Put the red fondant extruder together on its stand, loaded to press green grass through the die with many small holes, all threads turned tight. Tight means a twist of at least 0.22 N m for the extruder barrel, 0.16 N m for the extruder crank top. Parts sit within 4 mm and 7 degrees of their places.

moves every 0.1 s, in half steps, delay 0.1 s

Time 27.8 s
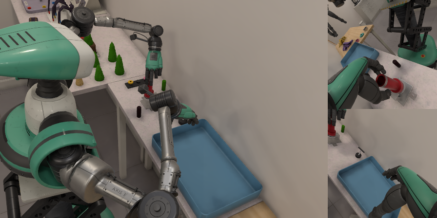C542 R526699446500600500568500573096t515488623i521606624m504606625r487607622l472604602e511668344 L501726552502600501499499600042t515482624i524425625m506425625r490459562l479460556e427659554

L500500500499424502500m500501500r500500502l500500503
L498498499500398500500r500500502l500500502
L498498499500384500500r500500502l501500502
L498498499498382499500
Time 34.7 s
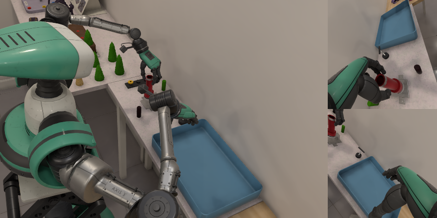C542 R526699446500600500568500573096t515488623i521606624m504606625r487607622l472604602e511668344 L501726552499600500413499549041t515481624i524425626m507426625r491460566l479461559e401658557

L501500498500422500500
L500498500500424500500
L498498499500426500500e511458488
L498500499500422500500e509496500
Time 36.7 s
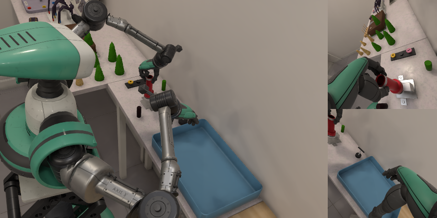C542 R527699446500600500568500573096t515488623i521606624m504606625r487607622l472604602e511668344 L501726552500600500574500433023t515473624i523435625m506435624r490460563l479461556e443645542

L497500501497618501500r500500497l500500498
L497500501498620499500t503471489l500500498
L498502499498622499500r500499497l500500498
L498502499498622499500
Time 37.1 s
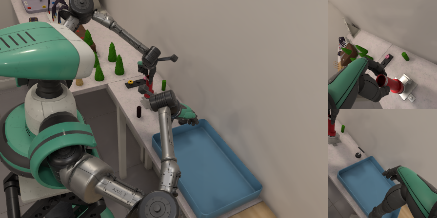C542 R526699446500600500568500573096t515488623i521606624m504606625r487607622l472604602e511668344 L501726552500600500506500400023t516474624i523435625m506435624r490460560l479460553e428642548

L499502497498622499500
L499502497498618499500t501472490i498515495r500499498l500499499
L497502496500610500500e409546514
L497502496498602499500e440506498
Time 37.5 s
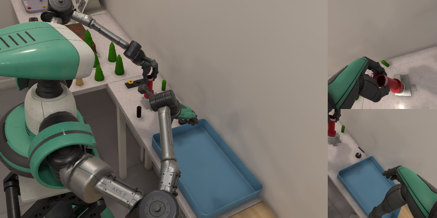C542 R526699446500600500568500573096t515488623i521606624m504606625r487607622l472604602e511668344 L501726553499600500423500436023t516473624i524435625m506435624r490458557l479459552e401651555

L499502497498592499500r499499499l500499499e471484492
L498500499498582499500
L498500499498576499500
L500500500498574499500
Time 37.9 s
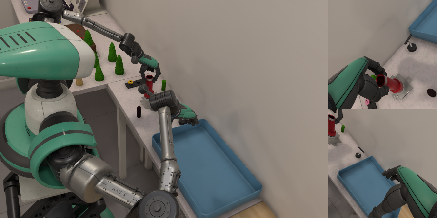C542 R526699446500600500568500573096t515488623i521606624m504606625r487607622l472604602e511668344 L501726552499600500400499493023t514473624i524435625m506434624r490458556l478458551e397652555

L500500500498578499500
L500500500500582500500
L500500500500590500500
L500500500500602500500
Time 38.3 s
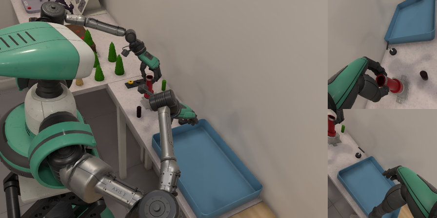C542 R526699446500600500568500573096t515488623i521606624m504606625r487607622l472604602e511668344 L501726552499600500408499539023t514473624i524435625m506434624r490458556l478458551e399657557

L500500500498612499500
L500500500499618497500
L500500500501610498500t502485496i499508498m500507498
L500500500500588500500t500499500i500501500m500501500
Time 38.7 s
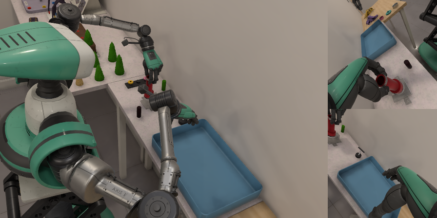C542 R526699446500600500568500573096t515488623i521606624m504606625r487607622l472604602e511668344 L501726552500600500470500595023t514473624i524435625m506434624r490458556l478458551e422658555

L500500500502558501500t500501500i500499500m500499500
L500500500502528501500t499501500i500498500m500498500
Lt499501500i500498500m500497500
L497500501500502500500t499501500i500498500m500497500
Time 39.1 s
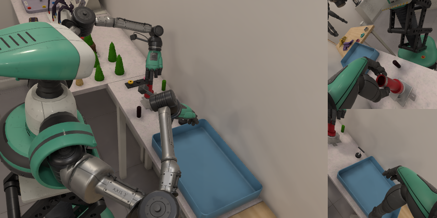C542 R526699446500600500568500573096t515488623i521606624m504606625r487607622l472604602e511668344 L501726552500600500504500600028t515476624i524433625m506433625r490458556l478458551e429659553

Lt499506499i500493500m500493500r500502502l500501501
Lt500505500m500495501r500502506l501502505
Lr500501505l500501504
L500498500500490500500m500499500r500500503l500500504
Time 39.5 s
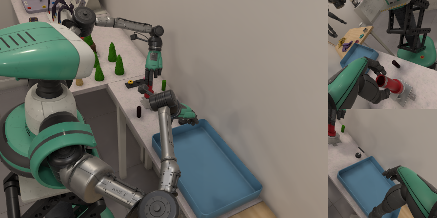C542 R526699446500600500568500573096t515488623i521606624m504606625r487607622l472604602e511668344 L501726552500600500505500600040t514481624i524426626m506426625r490460560l478460554e429659553

L500498500500472500500t501500500r500500502l501501504
L499500502502444501500r500500502
L499500502502412501500r500500502l501501503
L498500499500390500500r500500502
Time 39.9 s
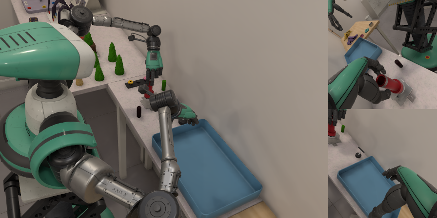C542 R526699446500600500568500573096t515488623i521606624m504606625r487607622l472604602e511668344 L501727552499600501478499597041t515481624i524426626m506426625r490459563l479461558e420658556

L498498499501382498500r500500502
L499498497501386498500r500500502
L500498496499400497500
L502498496499412497500e450484492
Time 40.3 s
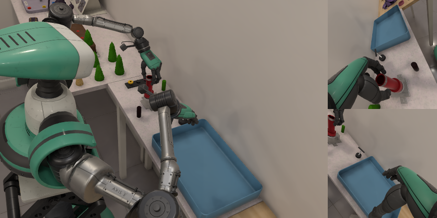C542 R526699446500600500568500573096t515488623i521606624m504606625r487607622l472604602e511668344 L501727553499600501415499552041t515481624i524426626m506426625r490460565l479461560e400658557

L501498498501420498500e473458486
L501498498500426500500
L498498499500432500500
L499500502499434502500e526430475
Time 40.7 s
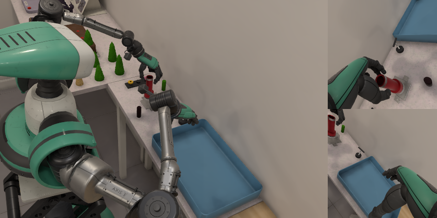C542 R526699446500600500568500573096t515488623i521606624m504606625r487607622l472604602e511668344 L501727552500600500400500500041t515481624i524426626m506426625r490460566l479461560e398647554

L500500500499428502500e521472490
L501500498500422500500e513518509
L501498503503418499500e522528514
L499498506502404501500
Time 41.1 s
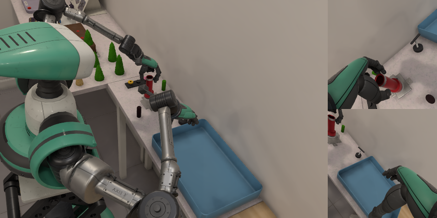C542 R526699446500600500568500573096t515488623i521606624m504606625r487607622l472604602e511668344 L501727552499600499409499458041t515481624i524426626m506426625r490460566l479461560e401645553

L500500504502390501500
L503498499502382501500
L503498499502380501500t500498500i500503500m500502500e615478469
L503498499502380501500t500495500i500506500m500504500e603510479
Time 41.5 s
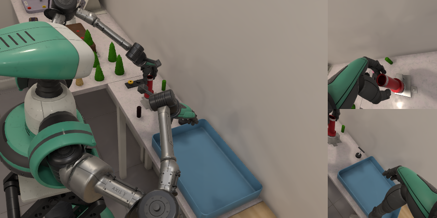C542 R526699446500600500568500573096t515488623i521606624m504606625r487607622l472604602e511668344 L501726553500600500461500408041t515481624i524426626m506426625r490460566l479461560e416641550

L500500500500380500500m500504500
L497502501500380500500t500496500i499506500m500504500e586526477
L500500500500382500500t500499500m500504500
L501500498499400502500t500501500i500503500m500504500
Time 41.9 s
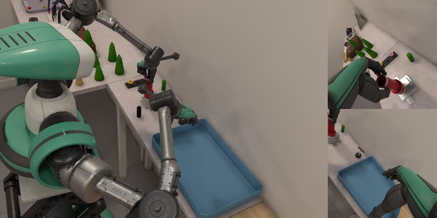C542 R526699446500600500568500573096t515488623i521606624m504606625r487607622l472604602e511668344 L501726553501600500543500410032t515478624i524432626m506430625r490460566l479461560e435643545

L501498498499426502500t501496500m500501500
L500500500497474501500t501485497i499507498m500504498r500500498l500500498
L500500500498524499500t503474492i498512496m500509496r500500497
L497500501498570499500t503471490i498515495m500512495r500500497l501500497
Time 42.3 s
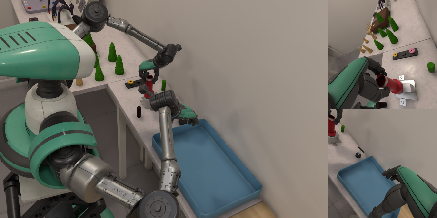C542 R526699446500600500568500573096t515488623i521606624m504606625r487607622l472604602e511668344 L501727552500600500580500440025t515474624i524435625m506434624r490460565l479461558e443647543

L497500501500600500500t502473490r500500497
L497500501500616500500t502471489i498516494m499513495r500500497l501499497
L497500501498622499500r500500497e405494537
L498500499498622499500i497516495r500499497l500500498
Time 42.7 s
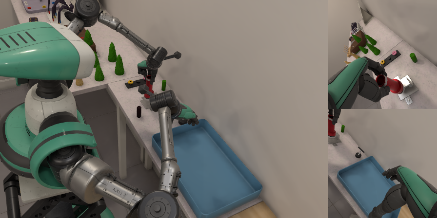C542 R526699446500600500568500573096t515488623i521606624m504606625r487607622l472604602e511668344 L501727552500600500523500403023t516473624i524436625m506435624r490460561l479460555e429643548

L496500498498622499500r500499497l500500498
L496500498500620500500
L497500496500620500500
L497500496498614499500t501472490i498517494r500499498l500499499
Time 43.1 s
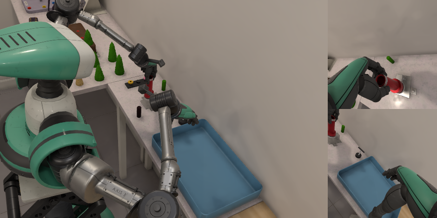C542 R526699446500600500568500573096t515488623i521606624m504606625r487607622l472604602e511668344 L501726552500600500451499413023t516473624i524435625m505435624r490459558l479460553e412646553

L497500496498606499500e428524504
L496500498499594497500e463488492
L498500499499584497500t501473490r500499499l500499499
L498500499498576499500
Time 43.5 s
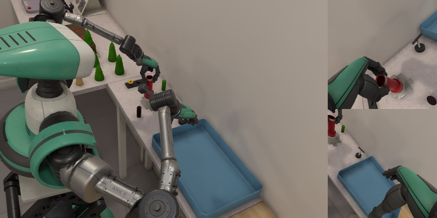C542 R526699446500600500568500573096t515488623i521606624m504606625r487607622l472604602e511667344 L501727552499600500403500476023t515473624i525435625m505434624r490458556l478459552e397651555

L500500500498574499500
L499500502498576499500
L499498502498578499500
L499500502500582500500
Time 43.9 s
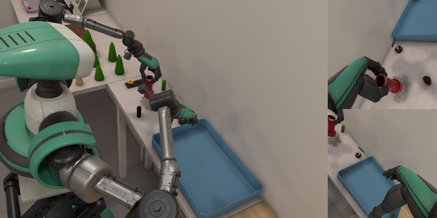C542 R526699446500600500568500573096t515488623i521606624m504606625r487607622l472604602e511667344 L501727552499600500402499521023t513473624i525436625m505434624r490457556l478458551e397656556

L499500502500594500500
L499498502500608500500t504474491
L501498503500616500500
L502498501500616500500t503480494i497512496m501510497
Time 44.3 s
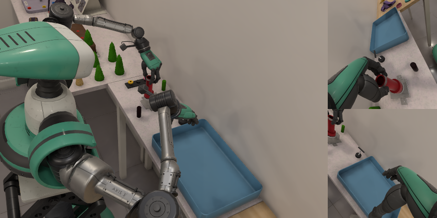C542 R526699446500600500568500573096t515488623i521606624m504606625r487607622l472604602e511667344 L501727552499600500435499576023t513473624i525436625m505434624r490457556l478458551e409658557

L502498501500598500500t500493498i499504499m500503499
L500498500500572500500t499500500i500499500m500499500
L500498500500540500500t499500500m499499500
Lt499501500i500499500m500498500
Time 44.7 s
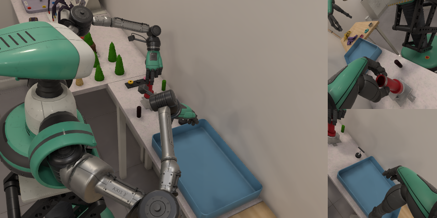C542 R526699446500600500568500573096t515488623i521606624m504606625r487607622l472604602e511667344 L501727552500600500501500600027t515475624i525434625m505433625r490457556l478458551e429659553

Lt499501499i500498500m500497500
Lt499505499i500493500m500494500r500501502l500501501
Lt500506500i500492500m500494500r500503503
Lt501504501i499495500m501497501r500502505l501502505
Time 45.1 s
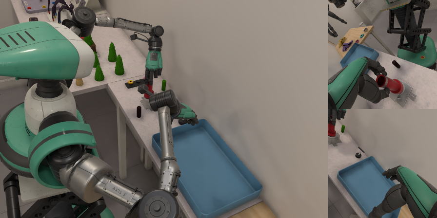C542 R526699446500600500568500573096t515488623i521606624m504606625r487607622l472604602e511667344 L501727552500600500504500600032t514478624i525431626m505429625r490458556l478459551e430659553

L499500502500486500500t501501501i499498500l501501504
L499500502500466500500m501500500r500500503
L497500501502434501500r500499504l500500502
L498500499503404499500m500499500r500500504
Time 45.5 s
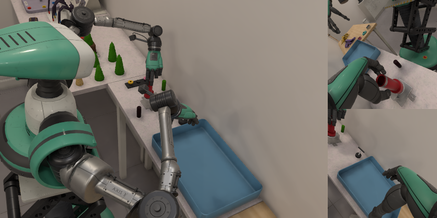C542 R526699446500600500568500573096t515488623i521606624m504606625r487607622l472604602e511667344 L501727552500600500489500599040t515481624i524426626m506426625r490460562l479460556e423658555

L498500499501386498500r500500502l500500502
L498498499499382497500r500500502
L499498497498390499500l500500502
L502498496501402498500
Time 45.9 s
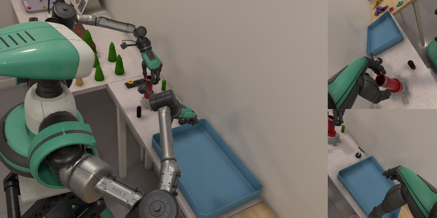C542 R526699446500600500568500573096t515488623i521606624m504606625r487607622l472604602e511667344 L500727553499600501428499570041t515481625i524426626m506426625r490460565l478460558e407658557

L502498496501412498500e458474490
L502498496501422498500
L500498500500428500500e504432479
L499498502499432502500
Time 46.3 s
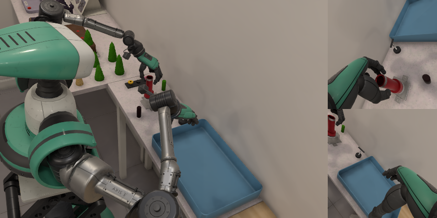C542 R526699446500600500568500573096t515488623i521606624m504606625r487607622l472604602e511668344 L501727552500600500401500514041t515481625i524426626m506426625r490460566l478461559e397654555

L498498499499430502500e520450483
L499500497500426500500e513502502
L502500501501420498500e516530513
L500500504502410501500e541514508
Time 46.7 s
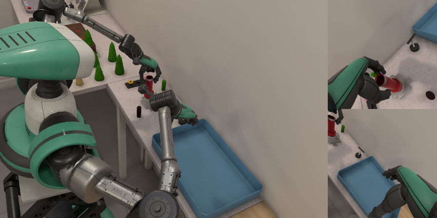C542 R526699446500600500568500573096t515488623i521606624m504606625r487607622l472604602e511667344 L501727552499600500409499459041t515481625i524426626m506426625r490460566l478461559e401647554

L500500504502394501500
L502498501502384501500
L503498499502380501500
L503498499502380501500t500494500i500506500m500505500e612486470
